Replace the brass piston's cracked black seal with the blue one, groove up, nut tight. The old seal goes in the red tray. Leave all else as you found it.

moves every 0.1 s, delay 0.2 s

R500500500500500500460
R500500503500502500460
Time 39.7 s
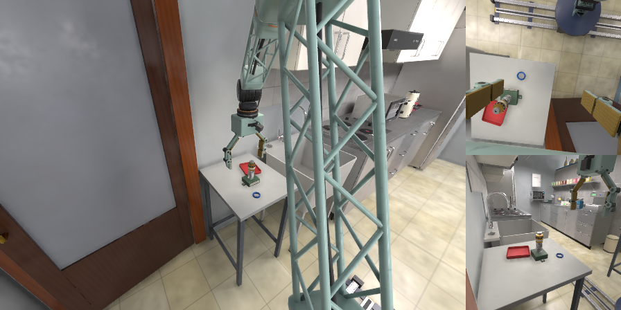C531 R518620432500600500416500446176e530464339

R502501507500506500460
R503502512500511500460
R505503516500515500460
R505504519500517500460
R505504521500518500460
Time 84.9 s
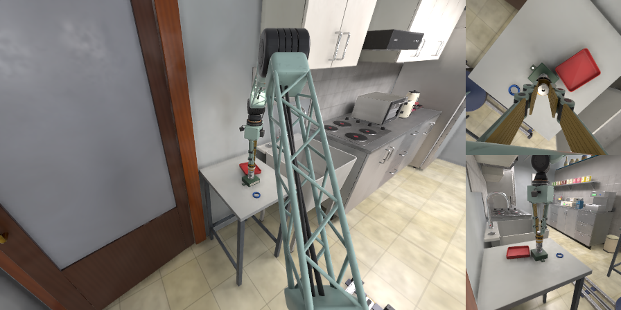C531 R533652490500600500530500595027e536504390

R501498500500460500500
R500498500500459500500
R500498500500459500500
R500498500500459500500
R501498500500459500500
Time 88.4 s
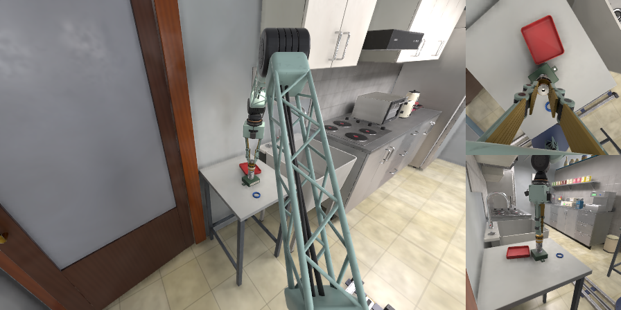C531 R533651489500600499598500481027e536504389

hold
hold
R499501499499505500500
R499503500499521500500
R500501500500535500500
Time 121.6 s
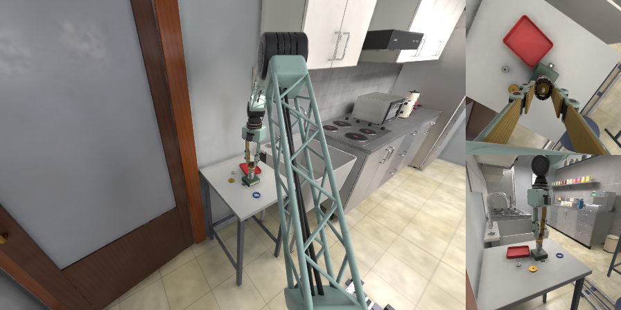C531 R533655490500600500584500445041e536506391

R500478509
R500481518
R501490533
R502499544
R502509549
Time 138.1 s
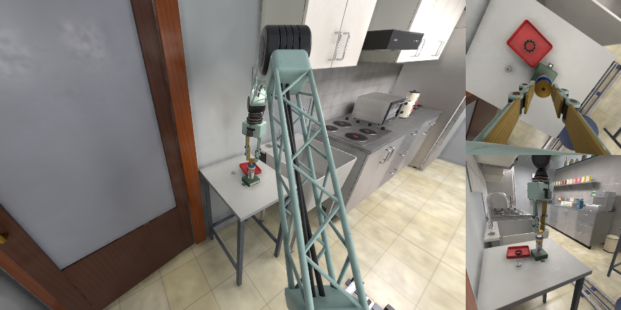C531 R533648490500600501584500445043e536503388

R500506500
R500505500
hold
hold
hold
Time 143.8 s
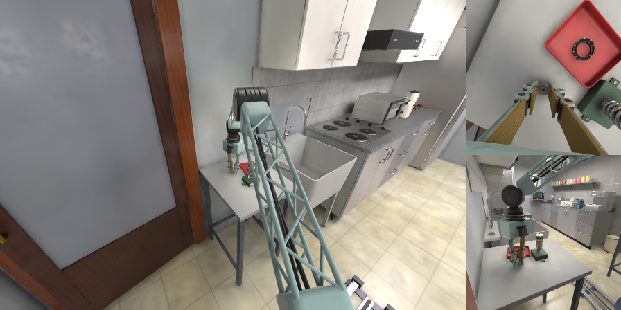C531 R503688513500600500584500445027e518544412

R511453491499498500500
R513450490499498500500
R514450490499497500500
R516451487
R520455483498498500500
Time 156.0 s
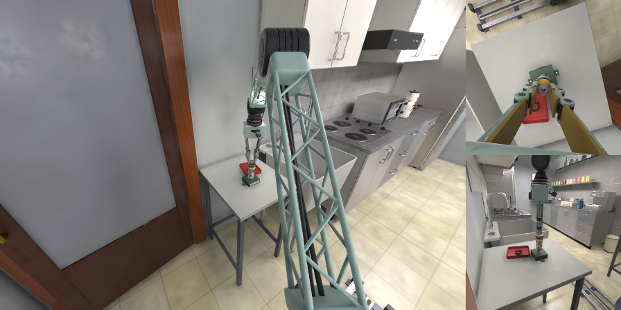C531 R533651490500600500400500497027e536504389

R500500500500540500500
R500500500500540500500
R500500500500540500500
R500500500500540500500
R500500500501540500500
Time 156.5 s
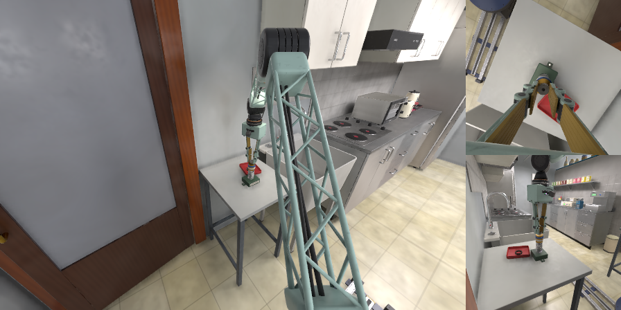C531 R533651490500600500426500567027e536504390

R500500500501541500500
R500500500500540501500
R500500500500540501500
R500500500500541500500
R500500500500541500500
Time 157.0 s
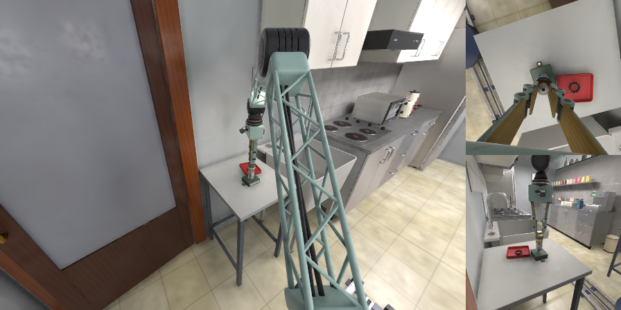C531 R533651490500600500493500600027e536504389

R500500500500540500500
R500500500501540500500
R500500500500540500500
R500500500500540500500
R500500500500541500500
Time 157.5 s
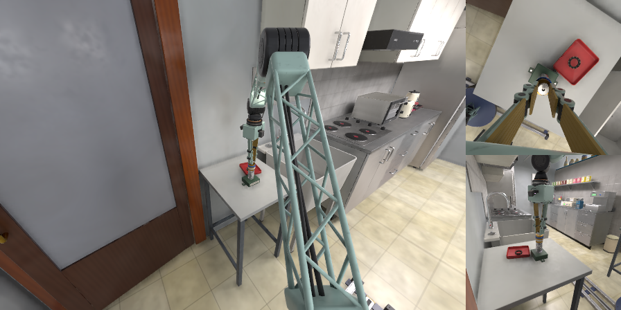C531 R533651490500600500564500577027e536504389

R500500500501539500510
R500500500500526500500
R500500500500510500500
hold
hold
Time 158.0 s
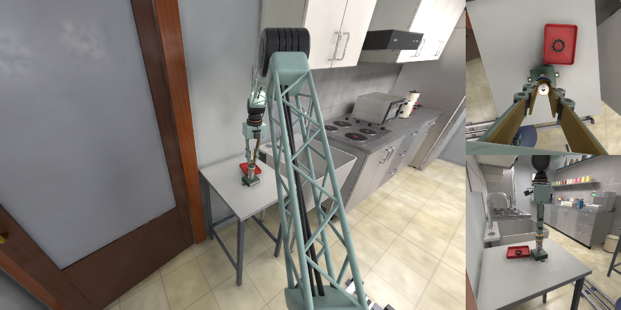C531 R533651490500600500597500525033e536504389

R500500500500486500500
R500500500500470500500
R500500500500461500500
R500500500500459500500
R500500500500459500500
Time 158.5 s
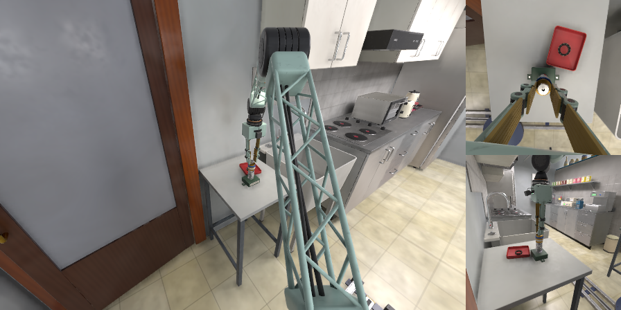C531 R533651490500600500586500551037e536504389

R500500500500460500500
R500500500500460500500
R500500500500459500500
R500500500500459500500
R500500500500460500500
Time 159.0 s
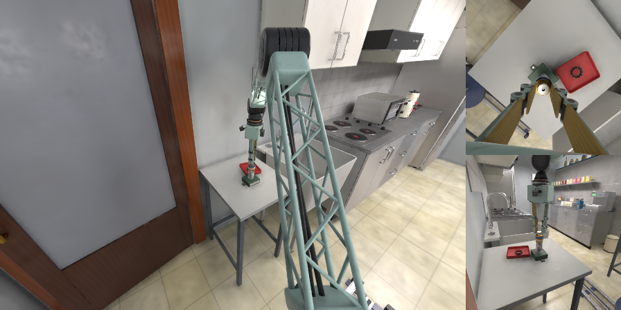C531 R533651490500600500525500597037e536504389

R500500500500460500500
R500500500500460500500
R500500500500460499500
R500500500500460499500
R500500500500459500500
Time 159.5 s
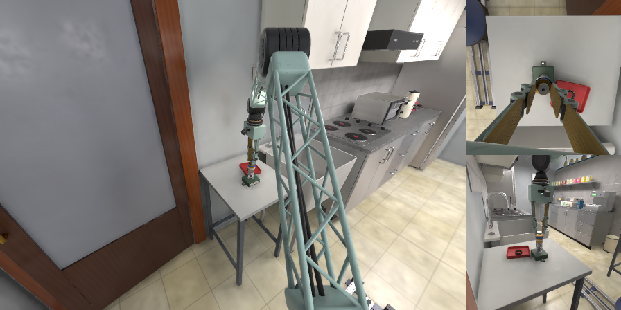C531 R533651490500600500451500587037e536504389

R500500500500459500500
R500500500500460500500
R499500500500460500500
R500500500500460500500
R500500500500460500500
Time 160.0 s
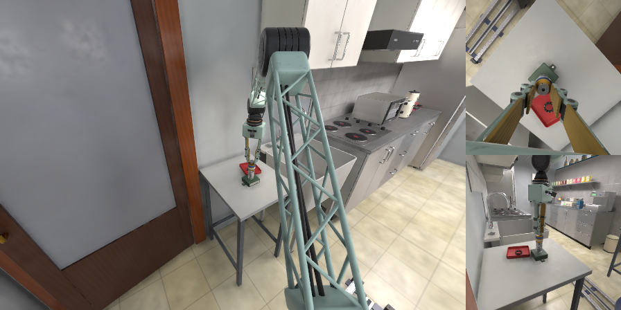C531 R533651490500600500404500529037e536504389

R500500500500460500500
R500500500500459500500
R500500500500459500500
R500500500500460500500
R500500500500460499500
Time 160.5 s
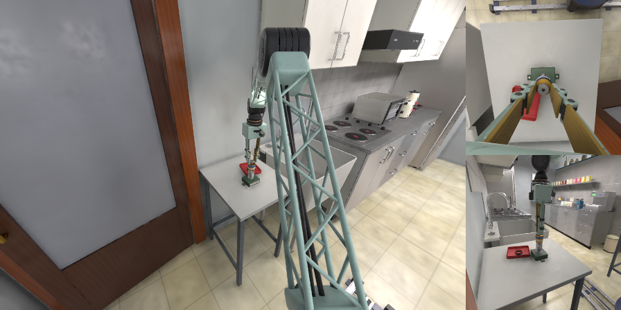C531 R533651490500600500411500454037e536504389

R500501500500460499500
R500500500500460500500
R500500500500459500500
R500500500500459500500
R500500500500460500500
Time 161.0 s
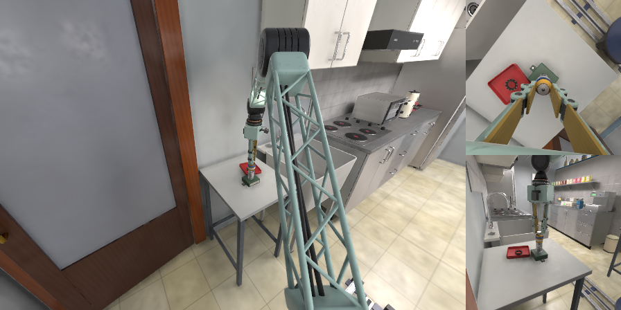C531 R533651490500600500468500405037e536504389

R501500500500460500500
R500500500500471500500
R500500500500487500500
hold
R500500500500500500485
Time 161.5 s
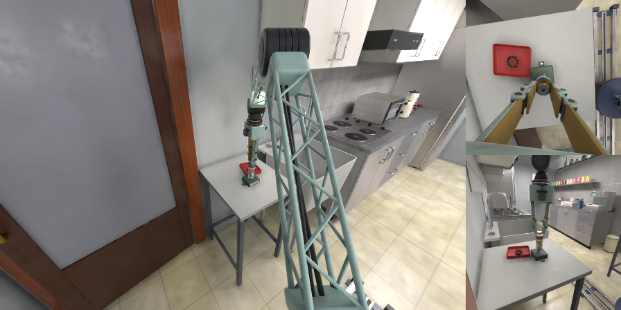C531 R533651490500600500532500405037e536504389

hold
hold
hold
hold
hold
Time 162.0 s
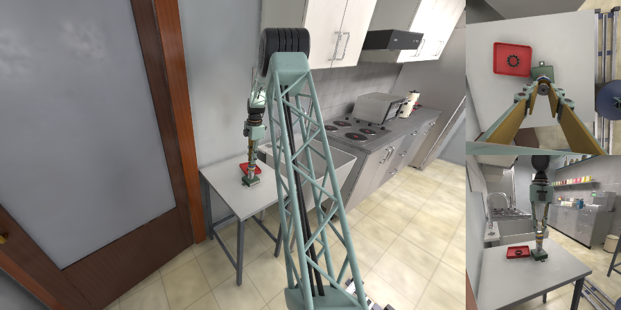C531 R533651490500600500533500405027e536504390

R500500500500517500494
R500500500500534500500
R500500500500541500500
R500500500500541500500
R500500500500540500500
R500500500500540500500
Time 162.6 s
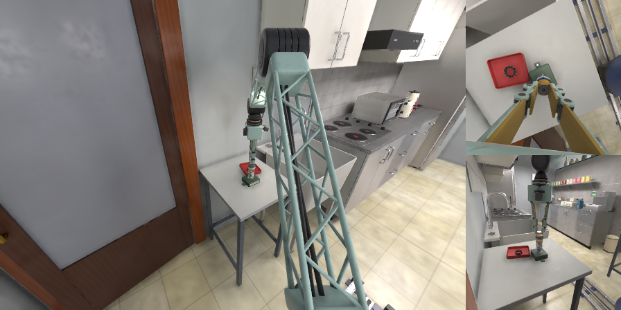C531 R533651490500600500492500400027e536504389

R500500500500541500500
R500500500500541500500
R500500500500540500500
R500500500500540500500
R500500500500541500500
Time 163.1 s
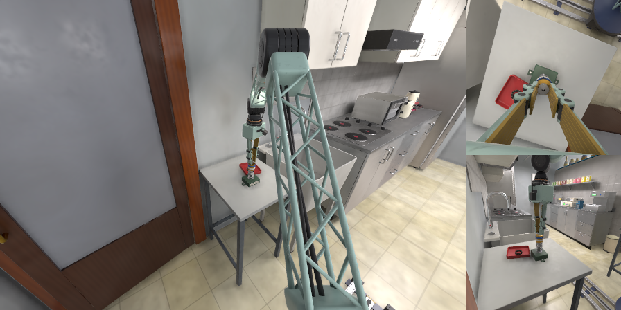C531 R533651490500600500425500434027e536504390

R500500500500541500500
R500500500501540500500
R500500500501540500500
R500500500500541500500
R500500501499540501500
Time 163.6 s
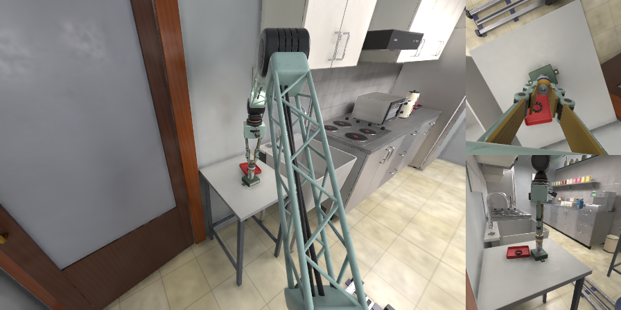C531 R533651490500600500400500504027e536504389

R500500500500540501500
R500500500501541500500
R500500500501541500500
R500500500500540500500
R500500500500540501500
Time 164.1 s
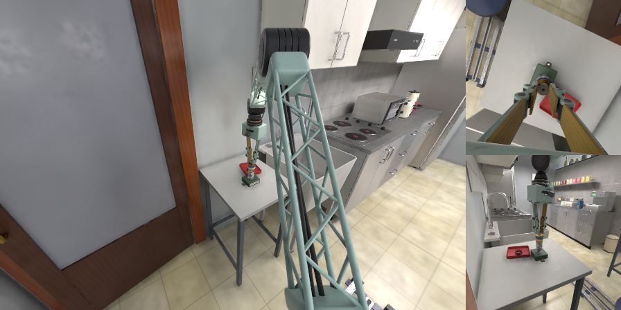C531 R533651490500600500431500573027e536504389

R500500500500540501500
R501500500500541501500
R500500500500541500500
R500500500500540500500
R500500500500540500500
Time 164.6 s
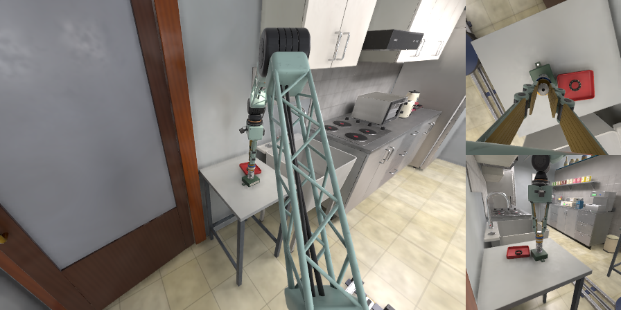C531 R533651490500600500501500600027e536504389

R500500500500541500500
R500500500500541500500
R500500500500540500500
R500500500500540500500
R500500500500539500510
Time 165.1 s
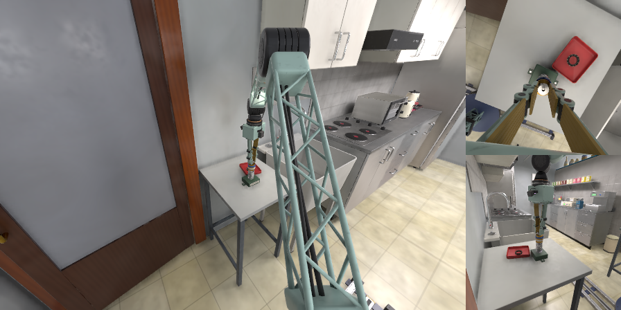C531 R533651490500600500570500571027e536504389

R500500500500527500500
hold
hold
hold
R500500500500486500500
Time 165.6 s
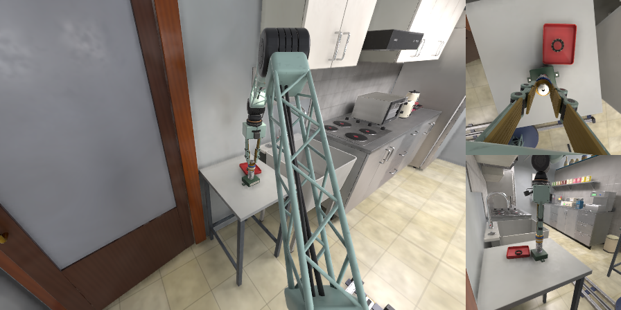C531 R533651490500600500597500524037e536504389

R500500500500469500500
R500500500500460500500
R500500500500459500500
R500500500500459500500
R500500500500459500500
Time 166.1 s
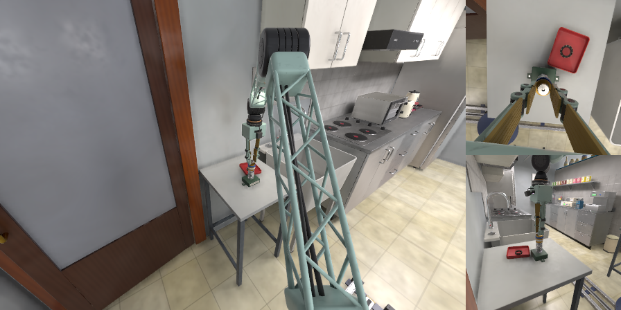C531 R533651490500600500581500558037e536504389

R500500500500459500500
R500500500500459500500
R500500500500459500500
R500500500500459500500
R500500500500459500500
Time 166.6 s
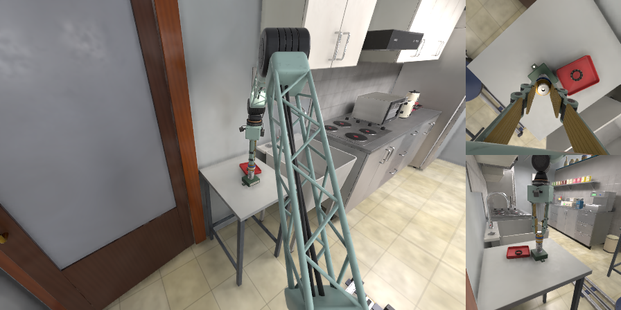C531 R533651490500600500517500599037e536504389

R500500500500459499500
R500500500500460499500
R500500500500460500500
R501500500500459500500
R500500500500459500500
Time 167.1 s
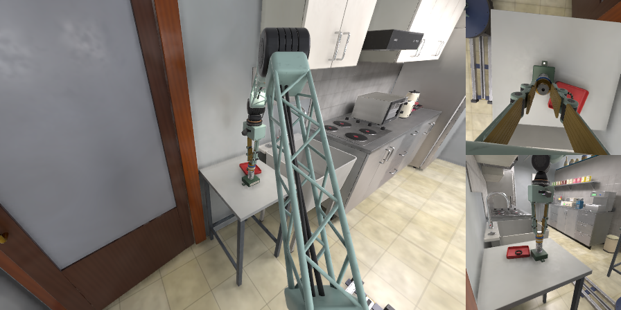C531 R533651490500600500443500582037e536504389

R499500500500459500500
R500500500500459500500
R500500500500459500500
R500500500500459500500
R500500500500459499500
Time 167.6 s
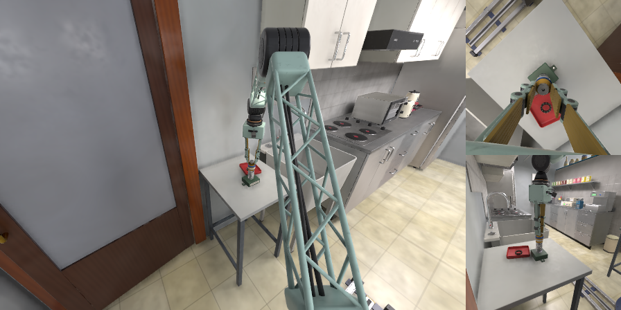C531 R533651490500600500402500518037e536504389

R500500500500460499500
R500500500500459500500
R500500500500459500500
R500500500500459500500
R500500500500459500500
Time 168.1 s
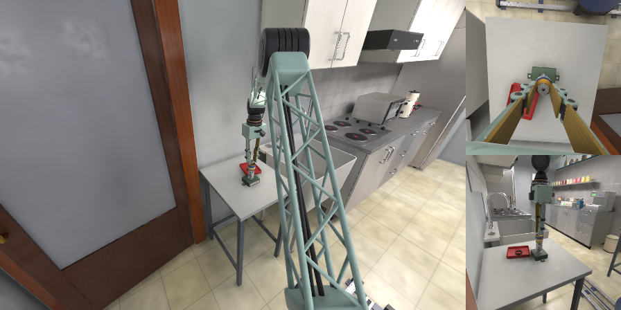C531 R533651490500600500417500444037e536504389

R501500500500459500500
R500500500500460500500
R500500500500460500500
R500500500500459500500
R500500500500459500500
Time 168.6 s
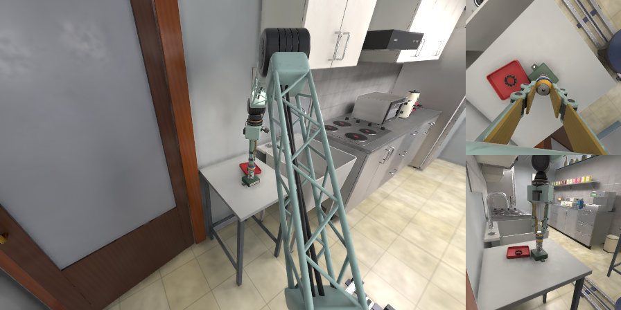C531 R533651490500600500479500402037e536504390

R500500500500459500500
R500500500500465500500
R500500500500481500500
hold
hold
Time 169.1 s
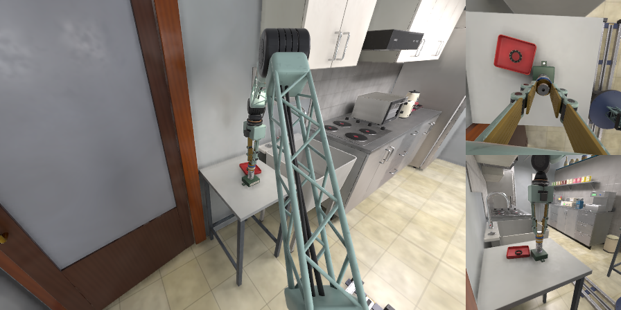C531 R533651490500600500551500414037e536504390

R500500500501501500485
hold
R500500500500500500500
hold
hold
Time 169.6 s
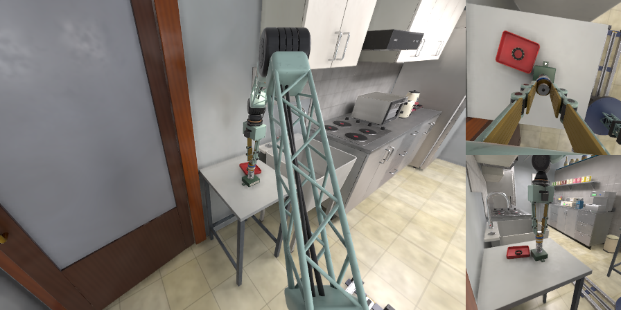C531 R533651490500600501555501416033e536504389

hold
R500501500500500500493
R500501500500500500504
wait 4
R500501500500517500500
R500501500500535500500
R500501500500542500500
R500501500500541500500
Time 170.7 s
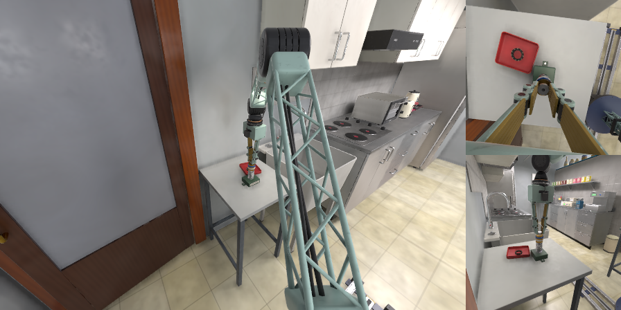C531 R533651490500600500547500412027e536504389

R500501500500541500500
R500501500500541500500
R500501500500541500500
R500501500500541500500
R500501500500541500500
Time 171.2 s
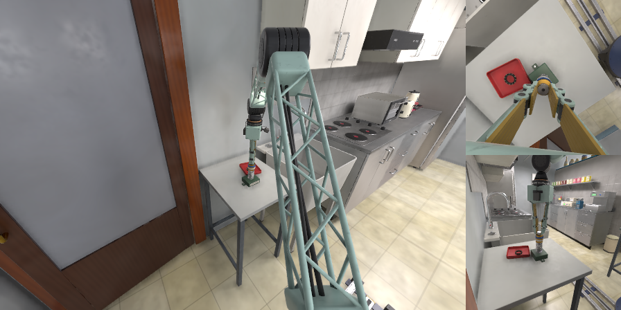C531 R533651490500600500471500404027e536504389

R500501500500541500500
R500501500500541500500
R500501501500540501500
R500501501500540501500
R500501501500541500500
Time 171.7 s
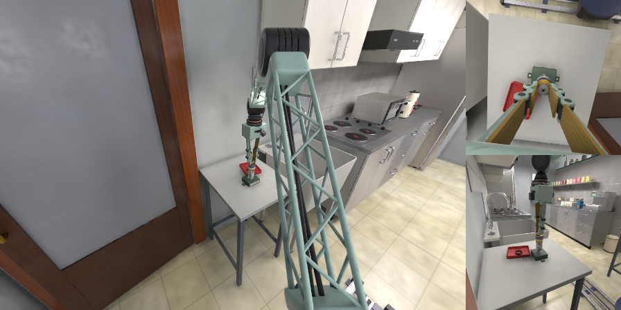C531 R533651490500600500412500453027e536504389

R500501501500541500500
R500501500500541500500
R500501500501541500500
R500501500501541500500
R500501501500541500500
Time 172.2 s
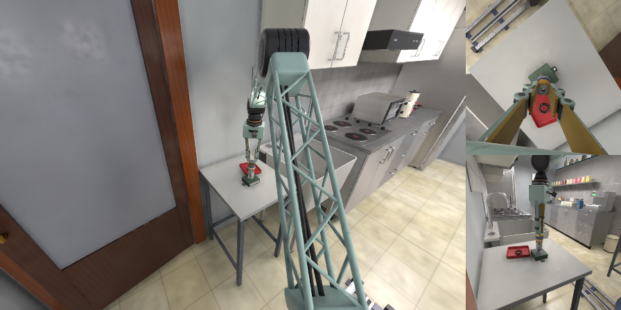C531 R533651490500600500404500528027e536504390

R500501501499541501500
R501501500500541501500
R501501500501541500500
R500501500501541500500
R500501500500541500500
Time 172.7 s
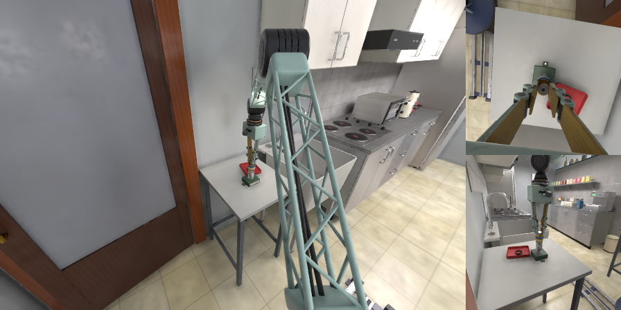C531 R533651490500600500451500587027e536504390

R500501500500541501500
R501501500500541500500
R501501500500541500500
R500501500500541500500
R500501500500541500500
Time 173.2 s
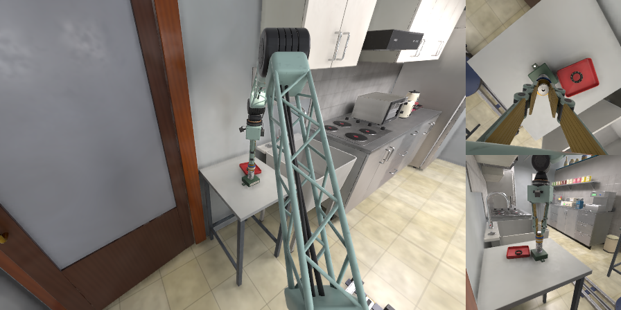C531 R533651490500600500526500597027e536504390

R500501500500541500500
R501501500500541500500
R501501500500541500500
R500501500500532500510
R500501500500515500509
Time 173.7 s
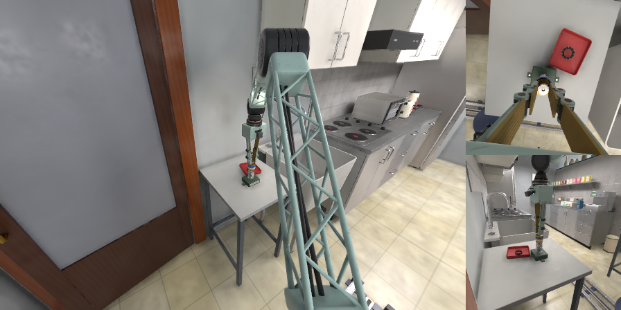C531 R533651490500600500586500551027e536504390

hold
hold
R500499500500491500500
R500499500500475500500
R500500500500463500500
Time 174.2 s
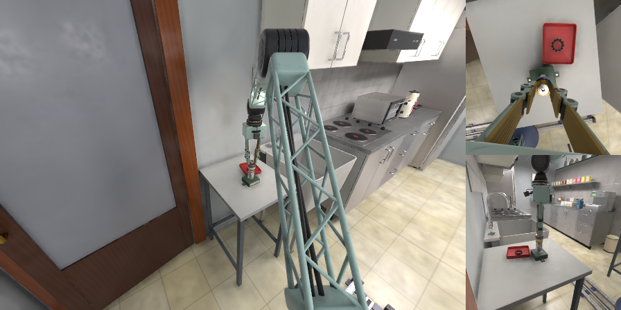C531 R533652490500600500597500524037e536504390

R500500500500459500500
R500500500500459500500
R500500500500460500500
R500500500500460500500
R500500500500460500500
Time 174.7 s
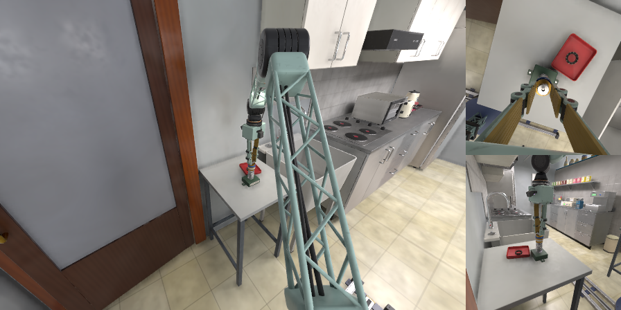C531 R533652490500600500564500577037e536504390

R500500500500460500500
R500500500500460500500
R500500500500460500500
R500500500500460500500
R500500500500460500500
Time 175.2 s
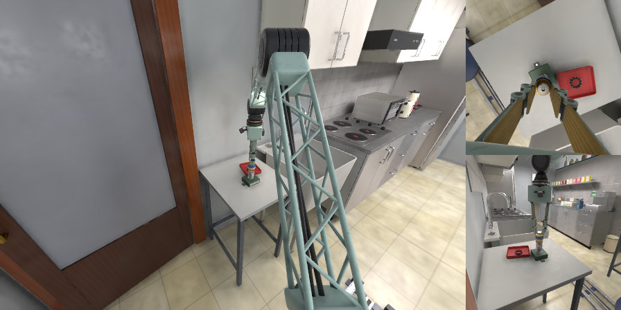C531 R533652490500600500494500600037e536504389

R500500500500460500500
R500500500500460500500
R500500500500460499500
R500500500500460499500
R500500500500460500500
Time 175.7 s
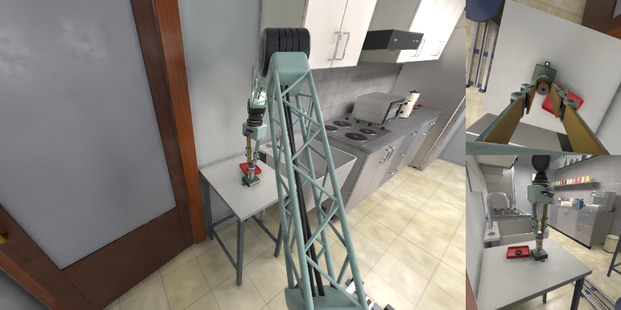C531 R533652490500600500426499568037e536504390

R500500500500460500500
R500500500500460500500
R500500500500460500500
R500500500500460500500
R500500500500460500500
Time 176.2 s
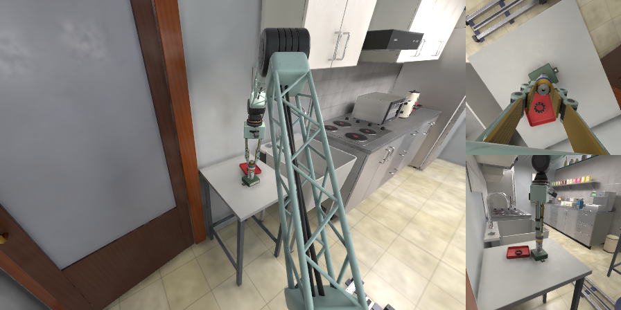C531 R533652490500600500400500498037e536504390

R500500500500460499500
R500500500500460499500
R499500500500460500500
R500500500500460500500
R501500500500460500500
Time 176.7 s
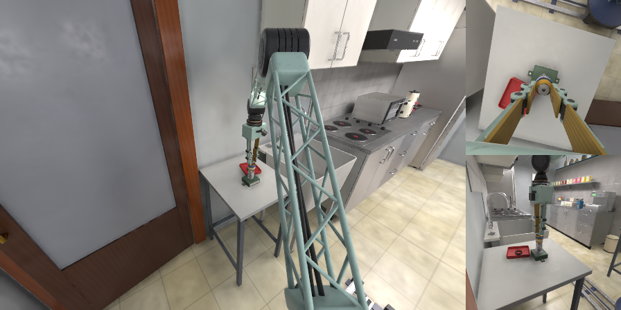C531 R533652490500600500429500429037e536504390

R500500500500460500500
R500500500500460500500
R500500500500459500500
R500500500500459500500
R500500500500460500500
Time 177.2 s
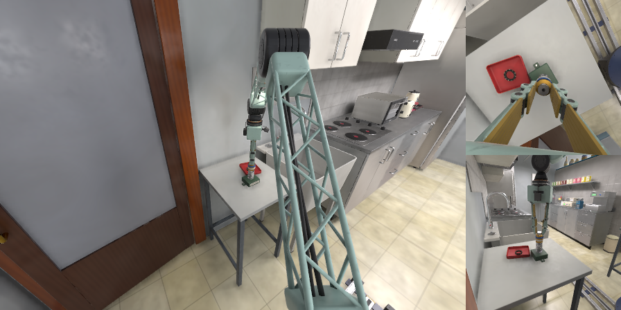C531 R533652490500600500497500400037e536504390

R500500500500461500500
R500500500500472500500
R500500500500488500500
hold
R500500500500501500485
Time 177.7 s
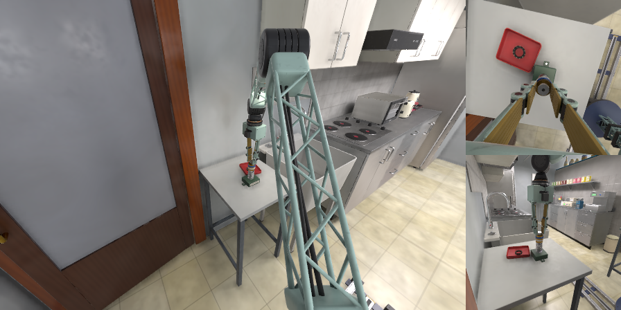C531 R533652490500600500562500422037e536504390

hold
hold
hold
hold
R500500500500500500493
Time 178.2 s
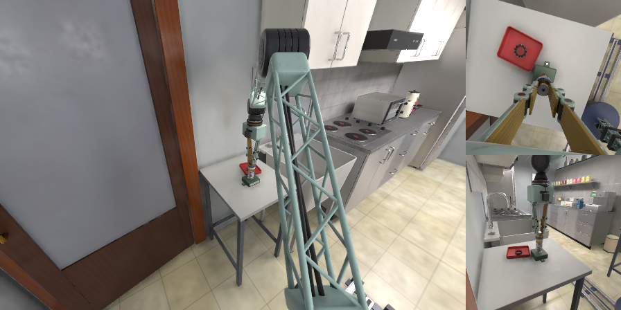C531 R533652490500600500563500423028e536504390

R500500500500500500504
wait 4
R500500500500517500500
R500500500500534500500
R500500500500540500500
R500500500500540500500
R500500500500540500500
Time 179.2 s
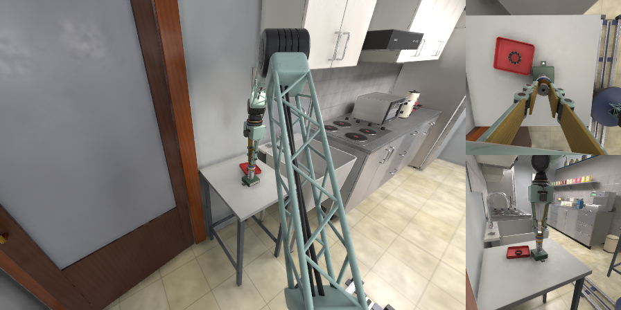C531 R533652490500600500535500406027e536504390

R500500500500540500500
R500500500500540500500
R500500500500540500500
R500500500500540500500
R500500500500540500500
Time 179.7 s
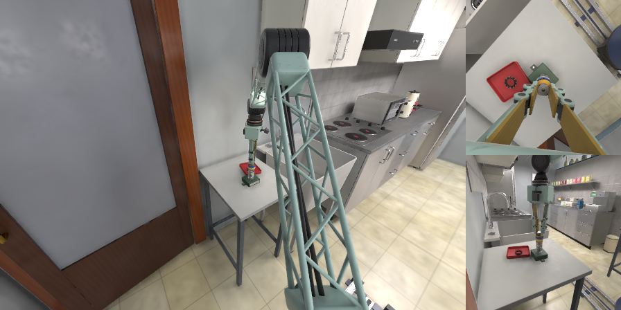C531 R533652490500600500461500408027e536504390

R500500500500540500500
R500500500500540500500
R500500500500540500500
R500500500500540500500
R500500500500540500500
